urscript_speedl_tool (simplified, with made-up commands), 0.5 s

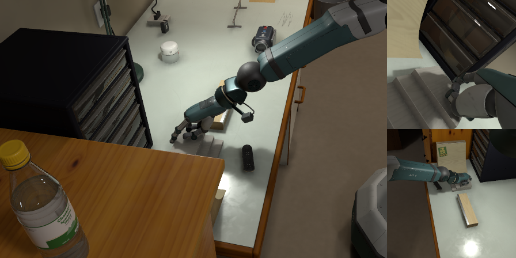R -81 775 841, -24 97 -1, -97 -24 -3, 0, tips 33 78 95, 29 110 121, 6 40 64. Camera 795, -7 66 75, 99 11 0

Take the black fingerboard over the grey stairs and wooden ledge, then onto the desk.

speedl(in_tool([0.009, -0.013, -0.061, 0.00, 0.00, -0.02]), a=5)
rq_move(255)
set_thumb([0.000, 0.000, 0.000])
set_index([0.000, 0.000, 0.000])
set_middle([0.000, 0.000, 0.000])
